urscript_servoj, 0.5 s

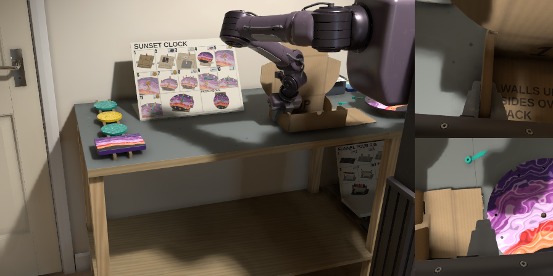R joints 86 66 -102 106 -55 -12 128, 522 -275 104, 34 13 -93, 0 -99 -14, 0. L joints 82 33 -115 98 -46 -38 147, 544 116 25, 52 0 -85, 0 -100 0, 9. Torso joints 793. Base. Camera -997 885 695, 87 -28 -41, -30 -95 2
servoj([1.5079, 1.1517, -1.7731, 1.8550, -0.9657, -0.2073, 2.2317]) # right
rq_move(255) # right
servoj([1.4359, 0.5690, -1.9985, 1.7149, -0.7998, -0.6680, 2.5738]) # left
rq_move(234) # left
set_torso([0.793])
set_base([0.000, 0.000, 0.0000])

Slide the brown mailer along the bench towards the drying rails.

servoj([1.5100, 1.1395, -1.7720, 1.8582, -0.9740, -0.2163, 2.2454]) # right
rq_move(254) # right
servoj([1.4377, 0.5865, -2.0045, 1.7218, -0.7796, -0.6623, 2.5594]) # left
rq_move(237) # left
set_base([0.006, 0.047, -0.0003])
